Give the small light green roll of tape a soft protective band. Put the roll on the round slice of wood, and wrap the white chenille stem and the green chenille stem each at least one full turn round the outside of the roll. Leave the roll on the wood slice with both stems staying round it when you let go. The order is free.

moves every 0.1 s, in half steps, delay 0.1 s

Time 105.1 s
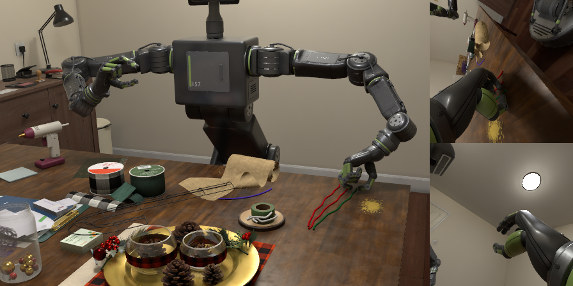C517 R435562645593500463500400500029t515525624i524569625m506569625r490540566l478539560e367571729 L595644593482591462593502462004t518467606i518438608m506457572r490460564l479461558e615567665

L505496498501500503500m500499502l500500502
L503502499i500501499
L502506501r500500501
L499508502
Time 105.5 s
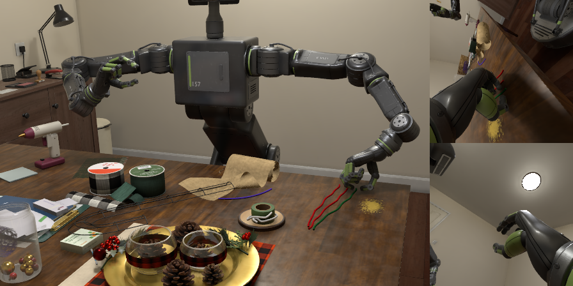C517 R435562645593500463500400500029t515525624i524569625m506569625r490540566l478539560e367571729 L596644593481591462593504462005t518468607i518438608m506457574r490460565l479461560e614567663

L499510502
hold
Lt500500501
hold
Li500500501
hold
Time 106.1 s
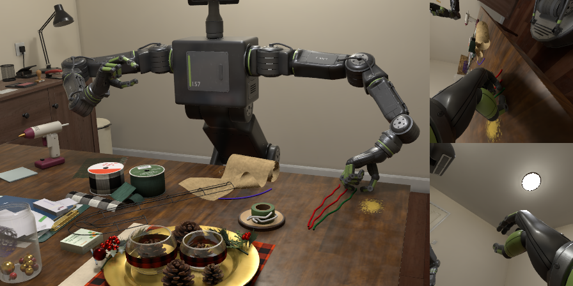C517 R435562646593500463500400500029t515525624i524569625m506569625r490540566l478539560e367571729 L596645593481591462593504462004t517467606i518439607m506457574r490460566l479461560e613568662

L498506504t501501502
L495504504
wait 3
Lt501496501i500504501
hold
